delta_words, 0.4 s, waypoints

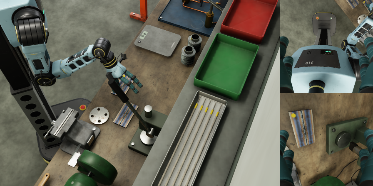R -105 1202 826, 41 87 -29, 78 -50 -38, 112, tips 19 -66 131, 19 66 131, -19 66 131, -19 -66 131. L -300 709 1121, 0 100 0, 31 0 -95, 112, tips 19 66 131, 19 -66 131, -19 -66 131, -19 66 131. Camera 1374, -3 83 55, 100 4 0

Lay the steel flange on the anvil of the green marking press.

R left 105 down 63 away 13 tipnear 12 ccw 11 tipleft 27t500500500i500500500m500500500r500500500 L right 0
